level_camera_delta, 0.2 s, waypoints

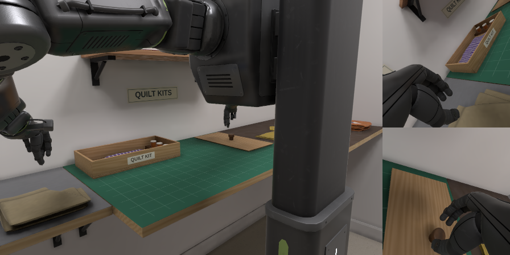R 182 241 1312, -1 100 -1, 1 1 100, 31, tips 13 18 104, 20 61 105, 5 61 105, -8 34 55, -18 33 50. L -373 185 621, -6 96 29, 17 30 -94, 22, tips 13 -22 104, 18 -56 105, 3 -57 105, -10 -57 102, -24 -59 92. Base. Camera 336, 0 19 98, 100 2 0

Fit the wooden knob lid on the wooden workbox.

R523500517500512500499t499499500i500500500m500500500r500500500l500500499 L500500500500500500501t500501500m500500500r500501500l500500500 B500500500
